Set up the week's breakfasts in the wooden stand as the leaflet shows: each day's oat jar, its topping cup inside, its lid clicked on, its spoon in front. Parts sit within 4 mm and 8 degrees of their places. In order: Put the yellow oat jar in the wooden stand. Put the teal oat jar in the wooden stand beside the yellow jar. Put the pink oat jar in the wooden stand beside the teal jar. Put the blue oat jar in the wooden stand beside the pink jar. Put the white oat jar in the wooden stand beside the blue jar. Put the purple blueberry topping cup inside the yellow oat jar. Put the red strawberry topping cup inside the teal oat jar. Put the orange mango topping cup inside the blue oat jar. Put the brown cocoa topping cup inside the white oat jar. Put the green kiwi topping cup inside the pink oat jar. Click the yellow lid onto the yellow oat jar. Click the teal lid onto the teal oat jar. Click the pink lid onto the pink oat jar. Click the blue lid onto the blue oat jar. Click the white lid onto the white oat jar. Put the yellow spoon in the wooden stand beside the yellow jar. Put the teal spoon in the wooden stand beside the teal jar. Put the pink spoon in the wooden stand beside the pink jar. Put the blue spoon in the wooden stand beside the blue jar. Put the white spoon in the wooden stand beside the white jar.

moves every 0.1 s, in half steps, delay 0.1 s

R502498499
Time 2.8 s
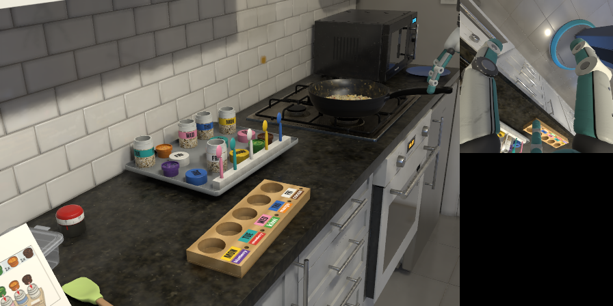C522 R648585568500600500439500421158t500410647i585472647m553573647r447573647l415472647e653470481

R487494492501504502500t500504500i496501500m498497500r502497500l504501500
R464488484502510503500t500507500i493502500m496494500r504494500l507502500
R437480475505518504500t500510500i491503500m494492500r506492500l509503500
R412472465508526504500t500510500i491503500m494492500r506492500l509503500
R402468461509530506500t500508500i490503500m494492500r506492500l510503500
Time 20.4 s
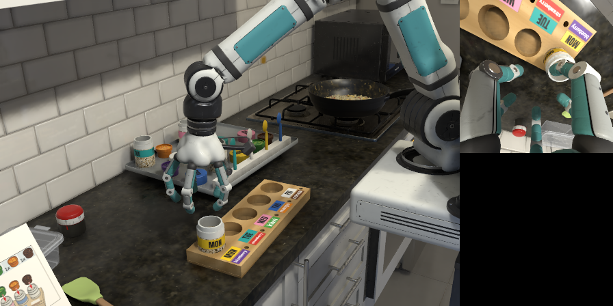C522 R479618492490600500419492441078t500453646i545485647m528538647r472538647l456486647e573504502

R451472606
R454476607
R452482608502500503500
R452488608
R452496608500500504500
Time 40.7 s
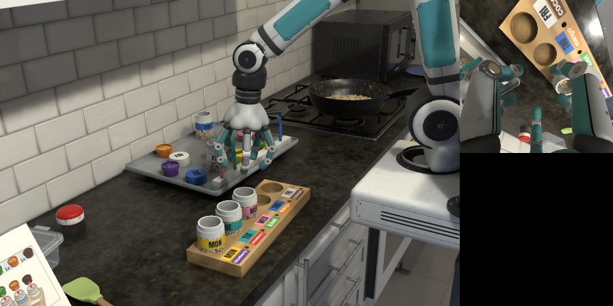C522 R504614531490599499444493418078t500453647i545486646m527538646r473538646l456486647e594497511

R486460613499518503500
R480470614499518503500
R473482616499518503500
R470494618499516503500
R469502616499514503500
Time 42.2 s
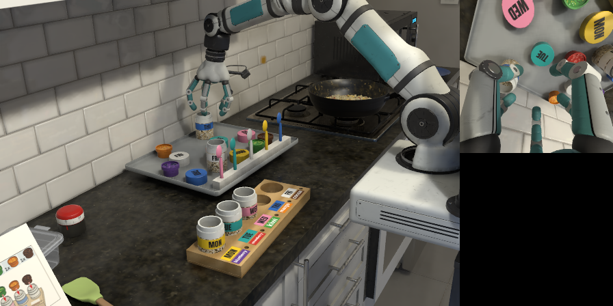C522 R480612627484599499422487439078t500453647i545486646m527538646r473538646l456485647e561526555

R476498574
R480496558501502502500
R487498536
R497498514
hold
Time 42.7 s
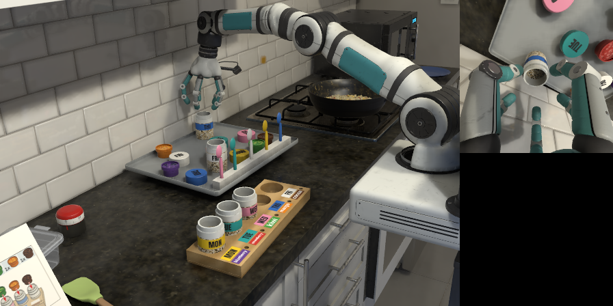C522 R474612643483599499421486441078t500453647i545486646m527538646r473538646l456485647e554548568

hold
R502498499
hold
hold
hold
hold
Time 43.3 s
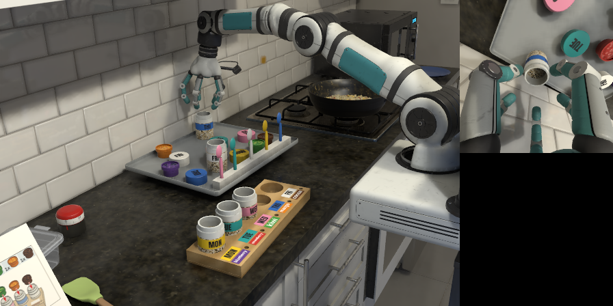C522 R474612643483599500421486441078t500453647i545486646m527538646r473538646l456485647e554549568

R502498496
hold
hold
R503498498
hold
R503500498t500502500i499500500m499499500r501499500l502501500
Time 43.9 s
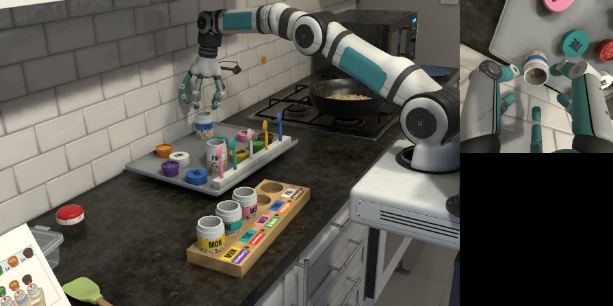C522 R474612642483599500421486441078t500453647i545486646m527538646r473538646l456485647e554548567

R503520498t500505500i495501500m498496500r503496500l505502500
R504544500
R503562501t500505500i495502500m497496500r503496500l505501500
R502566499t500505500i496502500m497496500r503496500l505501500
R503552498t500505500i496502500r503496500l505501500
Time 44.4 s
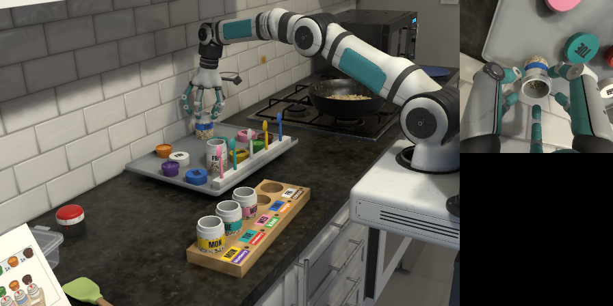C522 R474623642483599499421486441067t500459646i540487646m525534646r476534646l461487647e554549568

R503532498t500505500i496501500m497496500r503496500l505502500
R502514499t500505500i496501500m497496500r502496500l504502500
Rt500499500i496501500r502496500l504502500
Rt500498500i496501500m497496500r503496500l505502500
Ri499500500m500501500r500501500l500500499
R503498498500498500500t500507498i493502497m496494497r504494497l507502497
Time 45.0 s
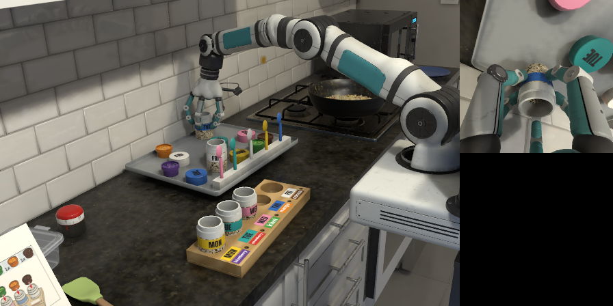C522 R474629642483599500421486441057t500463647i535489647m521529647r479529647l467489647e553551568

Rt500513496i486505494m491488494r509488494l515505494
Rt500516495i480507492m488483492r512483492l520507492
Rt500514495
R502494499l519506492
R503490498
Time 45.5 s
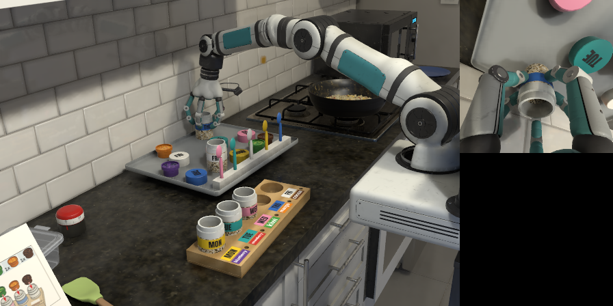C522 R474629642483599499421486440052t500466646i533489646m520528646r480528646l468490646e553551568

R509480485
R518466468500498500500
R528448443
R537438423500498500500
R542434410500496500500
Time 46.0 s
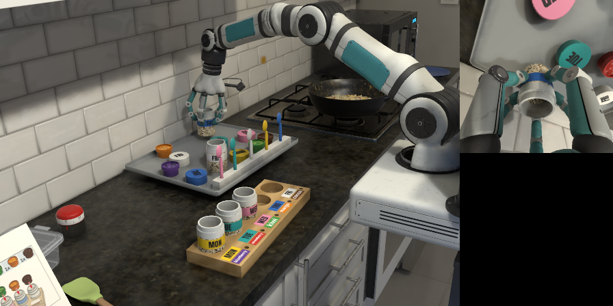C522 R478623636483599499422486439052t500466646i533489646m520528646r480528646l468490646e557538563

R546436405499496498500
R548440404498496497500
R550442403498494497500
R552446402498492497500
R552450402498492497500
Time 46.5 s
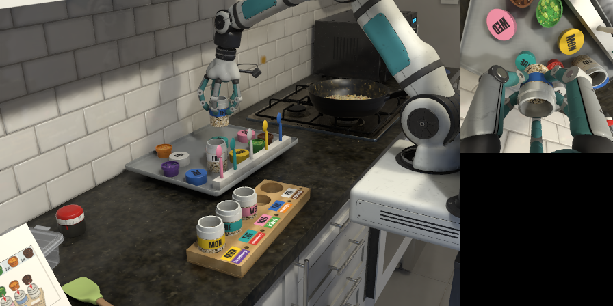C522 R491605607484599499425487436052t500466646i533489646m520528646r480528646l468490646e574509540

R551456397498490497500
R553464396498488497500
R552474394498486497500
R548486392497484495500
R544504390497484495500
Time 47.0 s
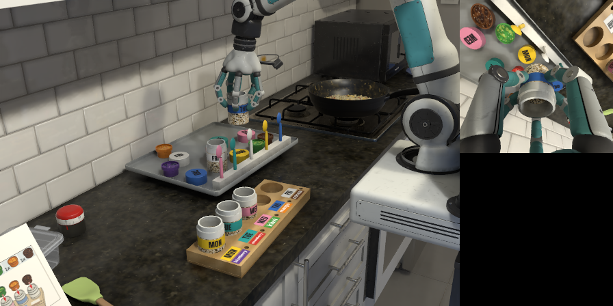C522 R504596581486599497431488429052t500466646i533489646m520528646r480528646l468490646e588500524

R540524390497482495500
R530542394495482496500
R522554399496484498500
R512564403498486497500
R507570406498488497500m488485492
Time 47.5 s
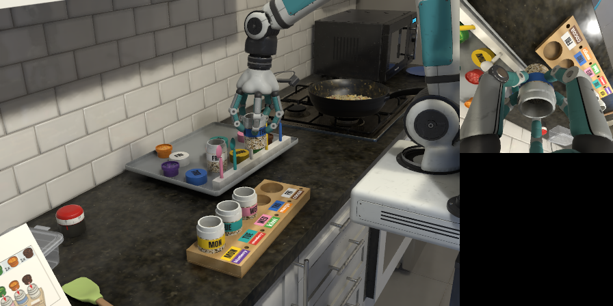C522 R513605551490599494442489419052t500466646i533489646m520528646r480528646l468490646e599497513

R500572413497490499500
R496570422497494499500
R496554441497496499500
R496536460
R500516481
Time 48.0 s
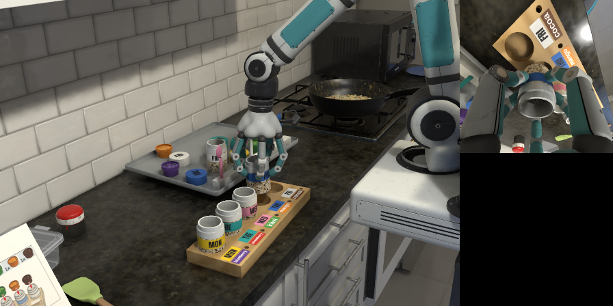C522 R513624529493599492449490415052t500466646i533489646m520528646r480528646l468490646e593497512

R501504494
hold
hold
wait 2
R502496503
hold
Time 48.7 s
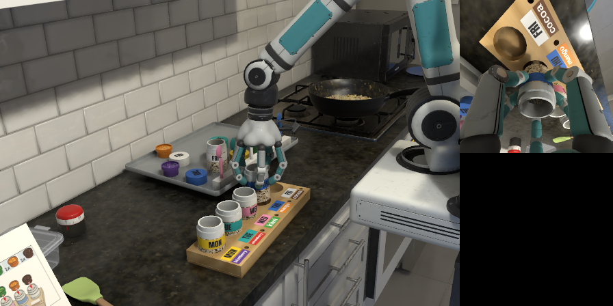C522 R512626526493599491449489415052t500466646i533489646m520528646r480527646l468490646e592498512

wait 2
R503500501r512485492l519507491
R504506502502500499500
R504508502502500496500
R504506502
R503506501501500502500
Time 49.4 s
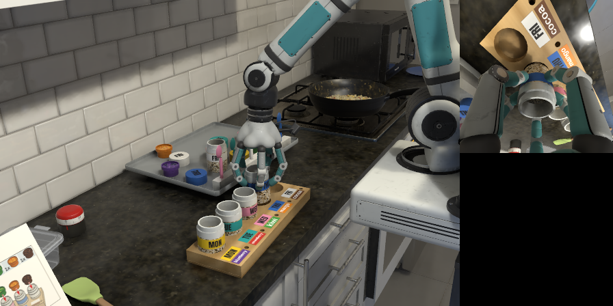C522 R512628527495600492449491415052t500466646i533489646m520528646r480528646l468490646e590498513

R504506500500500504500
R504506500501500506500
R507508500503500508500
R509508499503500508500
R507506500500500507500
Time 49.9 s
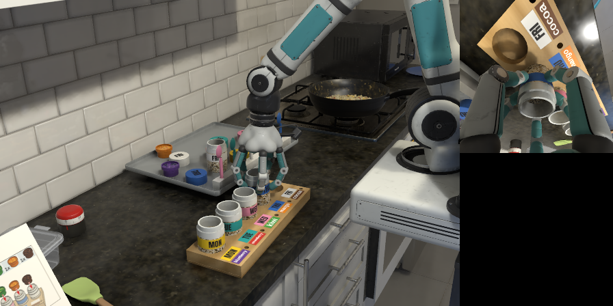C522 R513630527490599494449490415052t500466646i533489646m520528646r480528646l468490646e591498512

R506508501501500506500
R504508502
R503508501
R502508499498500501500
R503508501
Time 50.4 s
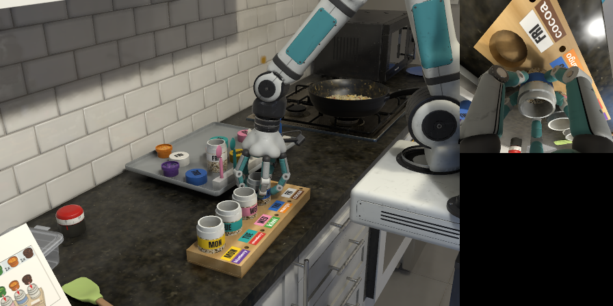C522 R513633527486599495450489414052t500466646i533489646m520528646r480528646l468490646e591498512

R504504502
R503500501
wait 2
R503498501t500511496i485505494m490488495r509488495l515505494
Rt500504498i494502498m496495498r504495498l506502498
Rt500499500i501500500m501500500r500500501l499500500
Rr500501500
R503498501500498500500m500501500
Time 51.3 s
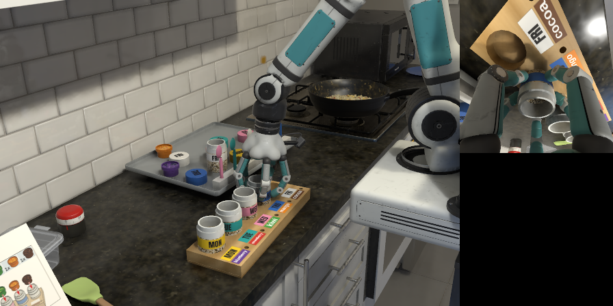C522 R514634526486599494450488415055t500464646i534489646m521529646r479529647l467489646e590498513

R503494501t500499500i501500500m500501500r500500499l500500499
R503476501t500497500i502499500m501502500r499502500l498499500
R500454504t500493500i506498500m504505500r496505500l493498500
R497436514t500491500i509497500m506508500r493509500l490497500
R489428528t500493500r494507500l491497500
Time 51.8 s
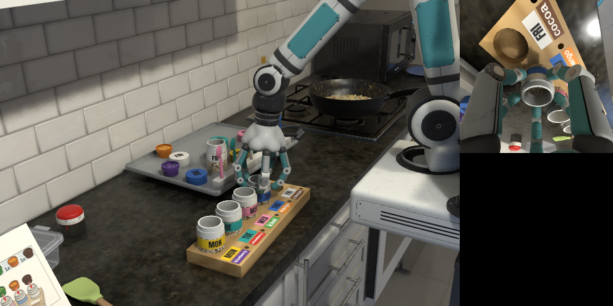C522 R513628527486599494450488414065t500459646i538488646m523532646r477532646l462488646e594497512

R476428555t500496500r497504500
R464434582501500497500t500498500r499501500
R455442597
R451450602502500496500
R449466607
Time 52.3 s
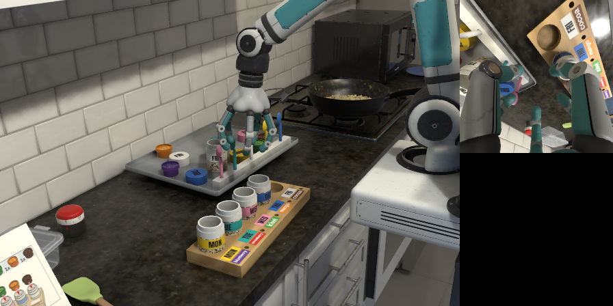C522 R504610546487599494450488414078t500453646i544486646m527538646r473538646l455486646e595497514

R448482608503498498500
R446504602
R449524591502500499500
R458530569502500499500
R471526544502500499500
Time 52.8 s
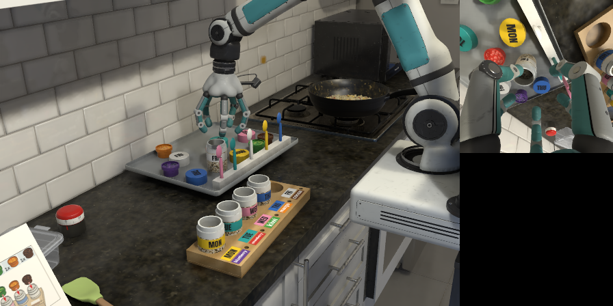C522 R489610574490599495451491413078t500453646i544486646m528538646r473538646l455486646e577504527

R488512522
R499502506
hold
hold
hold
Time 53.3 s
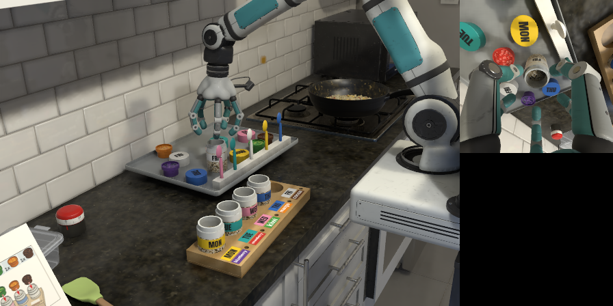C522 R486612578491599496451492413078t500453646i544486646m528538646r473538646l455486646e571508531

hold
R503520501t500503500i497501500m498498500r502497500l503501500
R503542501t500505500i495501500m497496500r503496500l504501500
R503558501
R503560501t500505500i496501500m498496500r503496500l504501500
R504548500t500505500i496502500m498496500r503496500l504501500
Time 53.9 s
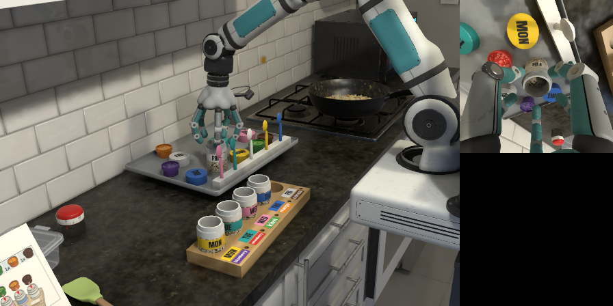C522 R486621578491599496451492413070t500457646i541486646m525535646r475535646l458487646e568510533

R504530500t500505500i496502500m497496500r503496500
R503512501t500505500i496502500m497497500r503496500l504501500
R502502499t500505500i496501500m497497500r503496500
R502498499501498502500t500502500i496501500m497497500r503496500l504501500
Rt500499500i499500500m498496500r501499500
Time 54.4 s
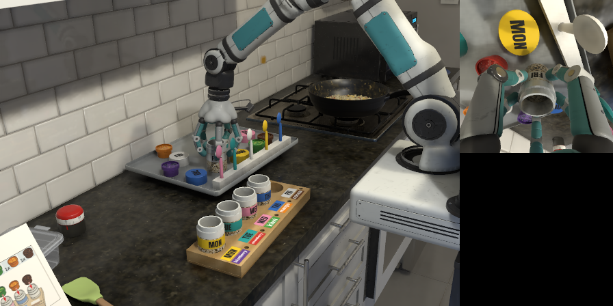C522 R486629578491599496451492413057t500464647i535489647m522530646r479529646l464488646e566512535

R503498501m501500500r500501500l503501501
Rl503501501
R503498501500498500500l504502500
R503498501l505502500
R503496501t500505499i492502498m495494498r504493498l507503498
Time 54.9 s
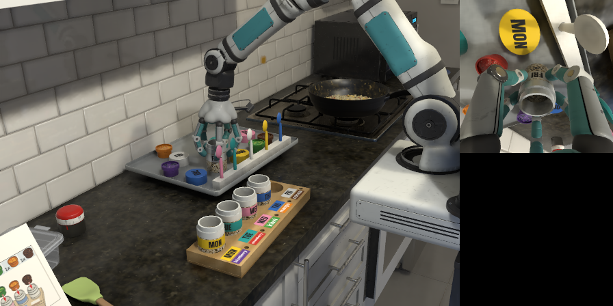C522 R486628577490599496452492412057t500463647i535489647m522530647r479529647l467489647e566512535

R503490501t500511497i485505495m491487495r509487495l514505494
R506470501t500515494i479507491m487483491r512482491l520506490
R508446502
R518416503499500498500m488484492r511485492
R529394501
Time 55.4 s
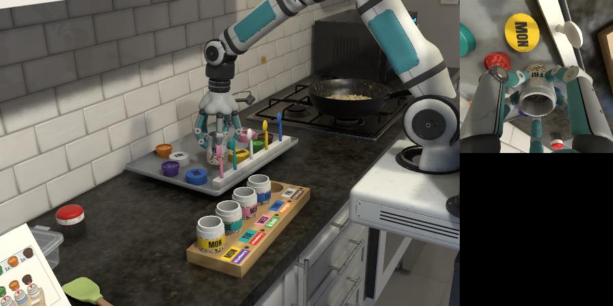C522 R487620578491599496452492412052t500466646i534489646m520528646r480527646l469490646e568510533

R546388495499502498500i480506492
R562398482498502497500
R573426466497502495500
R578460451497502495500
R577506435497502492500
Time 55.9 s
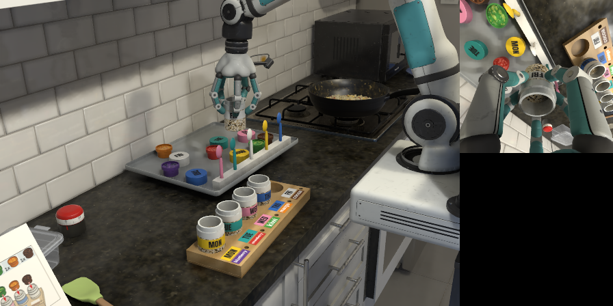C522 R502596572493600495451492413052t500466646i534489646m520528646r481527646l469490646e585501524

R571544425497502492500
R558570423
R546582426498500497500
R537588432498500497500
R528584440
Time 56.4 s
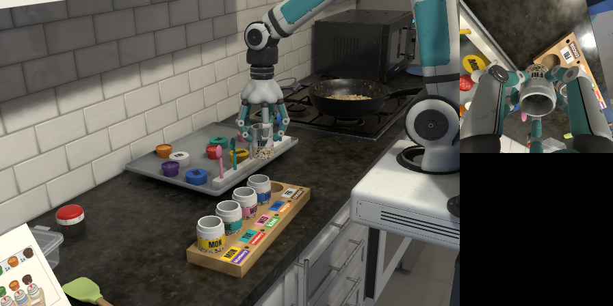C522 R518612552498600493449493414052t500466646i534489646m520528646r481527646l469490646e596497515

R521566454499502498500
R512544471
R506522487
hold
Ri480505491m489484492r512485492l518507491
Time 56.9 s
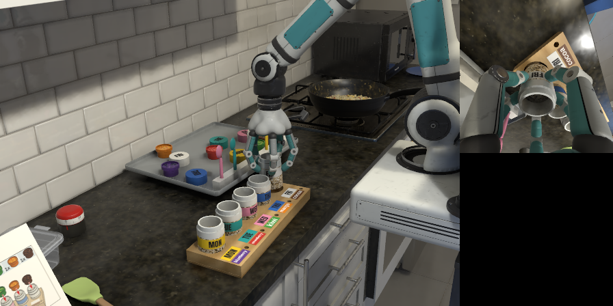C522 R521626543499600493449493414052t500466646i534489646m520528646r481527646l469490646e593498515

hold
hold
R503502501
R504506502501500497500
R504508502
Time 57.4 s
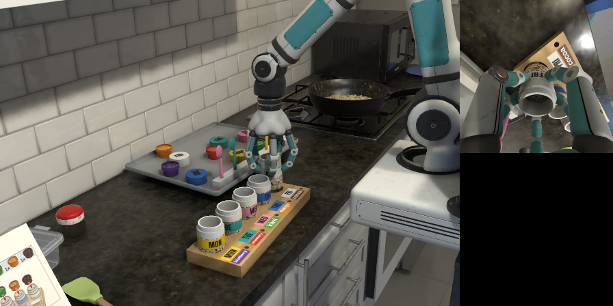C522 R521626543499600493449493414052t500466646i534489646m521528646r481527646l469490646e593498515

R503506501503500501500
R503506501502500503500
R503506501501500506500
R506506501503500508500
R509506499503500508500
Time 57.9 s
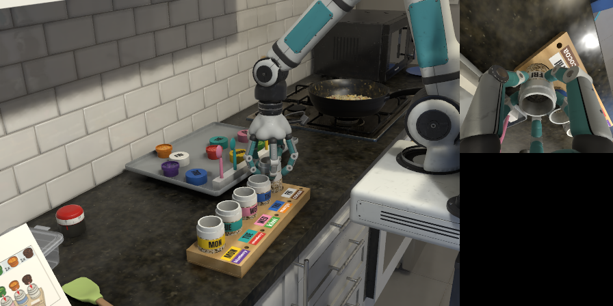C522 R521629543497600495449494414052t500466646i534489646m521528646r481527646l469490646e592498516

R508506497503500508500
R508508497503500505500l518506492
R504510500502500503500
R503510501
R503508501
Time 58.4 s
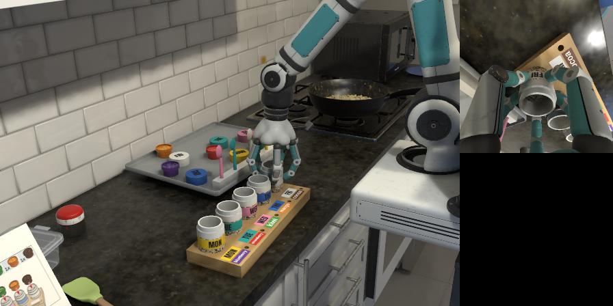C522 R522632543492600497449493414052t500466646i534489646m521528646r481527646l469490646e594498515

R503508501
R503506501
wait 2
Rt500508497i487504495m492490496r507490496l512503496
R503498501t500502499i497501499m498497499r502497499l503501499
Rt500499500i501500500m500501500r500501500l499500500
hold
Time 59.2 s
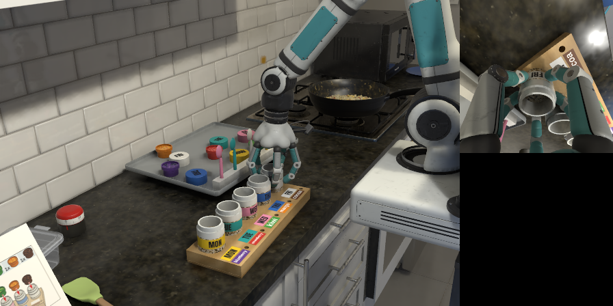C522 R522634543492600497449493414055t500465646i535489646m521529646r480528646l468490647e592498515

R503498501m500501500r500501500
R503494501t500499500i501500500m501500500l499500500
R503476501t500496500i503499500m502503500r498503500l497499500
R501456502t500491500i508497500m505507500r494507500l490497500
R489442502i507498500r494508500
R475434502i504499500m503504500r496505500
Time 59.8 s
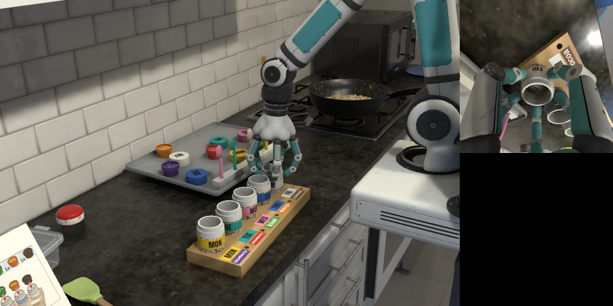C522 R522627543492600497449493414067t500458646i540487647m525534646r476533646l462488647e596497514

R449430509499502498500
R426432518
R412440529499502498500
R407448540499502498500
R404466551499502498500
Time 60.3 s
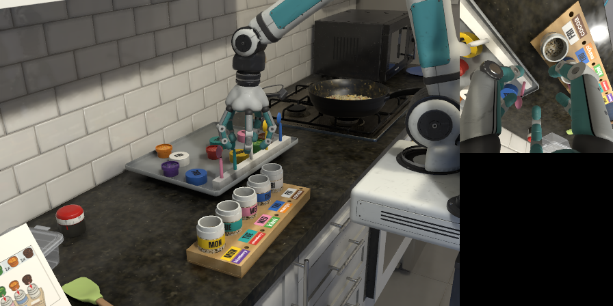C522 R504609547493600497448494415074t500455646i543486647m527536646r474536647l457486647e593498515

R404486558499502498500
R404508558499502498500
R405528555
R408544548500502500500
R411552542500502500500
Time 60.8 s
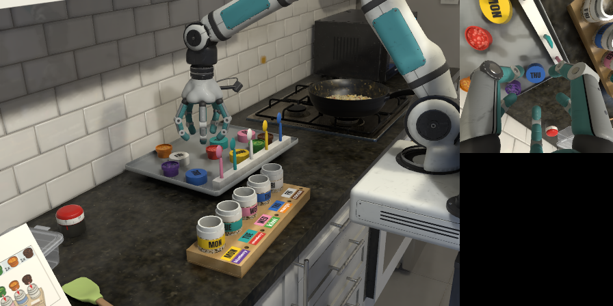C522 R476611562496600496446494416074t500455646i543486647m527536646r474536647l457486647e568508526

R414556535500502500500
R422556530500502500500
R440546521
R459530514
R480512506
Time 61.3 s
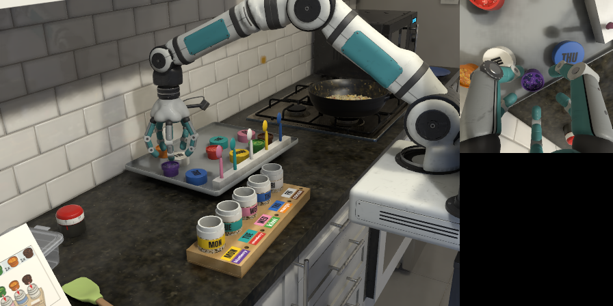C522 R454625571498600495445495417074t500455646i543486647m527536646r474536647l457486647e545530535

hold
hold
hold
R503512501t500501500i498500500m499499500r501499500l502500500
R503524501t500504500i495501500m497497500r503496500l505501500
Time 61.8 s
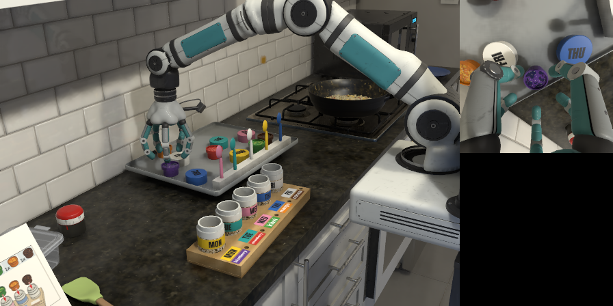C522 R453626571497600496445495417074t500455646i543486647m527536646r474536647l457486647e544530536

R503534501
R503534501t500504500i495502500m497496500r503496500l505502500
R503526501t500504500i495502500m497496500r503496500l505502500
R504516500t500504500i495502500r503496500l505502500
R503508501t500504500i495502500m497496500r503496500l505502500
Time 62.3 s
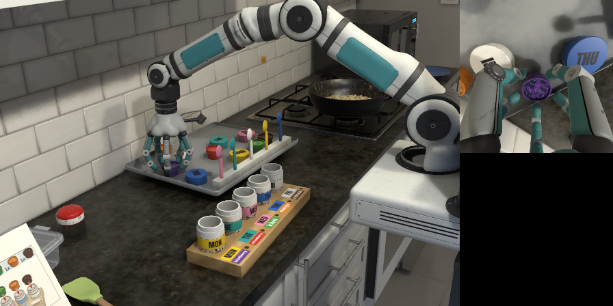C522 R453635571497600496445495417060t500462646i535489647m522531646r478530647l465489647e542533536

R503500501500502500500t500504500i495502500m497496500r503496500l505502500
Rt500504500i495502500r503496500l505501500
Rt500504500i495501500m497496500r503496500l505501500
Rt500504500i499500500r503496500l501500500
Rt500504500m497496500r500499500
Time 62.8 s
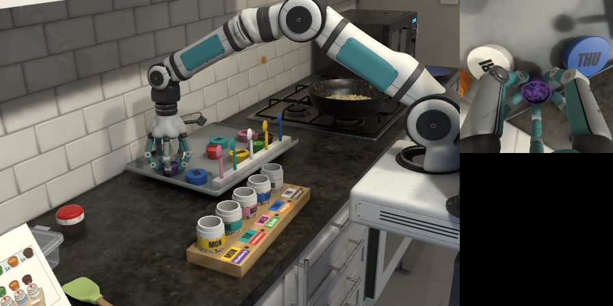C522 R453635571497600496444495417049t500467646i531490647m519526646r482526647l469490647e542533537

R503498501500502500500t500501500i497501499m500499500r501498499l503501499
Rt500504499i491503497m496495498r505493497l509503497
Rt500508496i485504494m493490495r508488494l515505494
Rt500511495i483505492m491487493r510486493l517505492
R503496501
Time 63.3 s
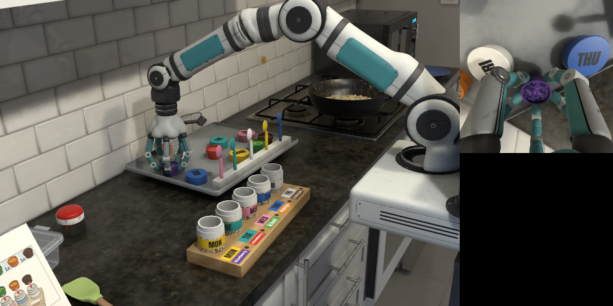C522 R453635571497600496443495418046t500468646i530491647m518525646r482524646l471491647e542534537

R504490500i483505493l516505493
R509476487500502500500
R517462471
R526450444500504500500
R533440420500506500500
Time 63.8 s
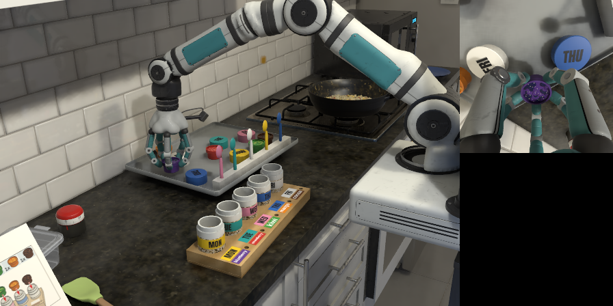C522 R456630566497600496442495418045t500469646i530491647m518524646r483524646l471491646e544530534

R537442404500508500500
R536450395500508500500
R535460391500508500500
R536468388499508498500
R536476385499506498500
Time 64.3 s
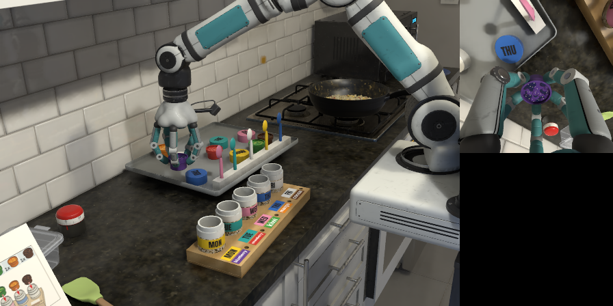C522 R465617538496600497436495423045t500469646i530491647m518524646r483524646l471491646e557514521

R538482384497506499500
R541490385497506499500
R544496385500506500500
R544502385500504500500
R544504385497504499500i483504493r509488494l516504494
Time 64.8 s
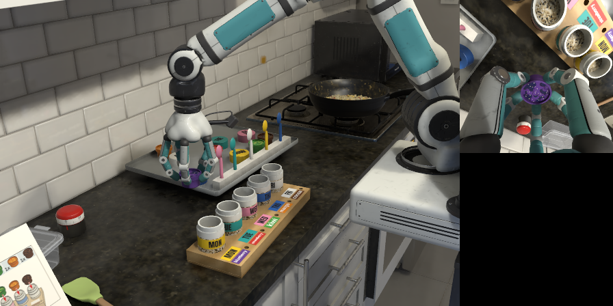C522 R475614506496600497432495427045t500469646i530491647m518524646r483524646l471491646e568506509

R542510391497504499500
R541514399
R533512420
R523508446
R512504474
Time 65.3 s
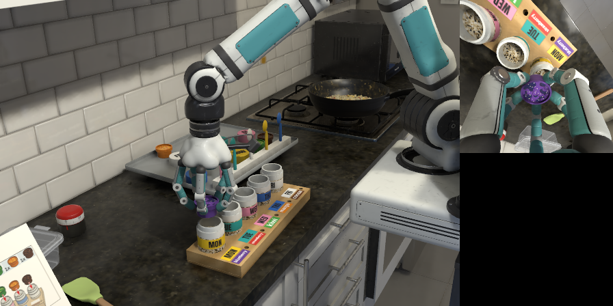C522 R485618479496600497430495428045t500469646i530491647m518524646r483524646l471491647e573504501

R506500494
hold
hold
R503500501
R504504500
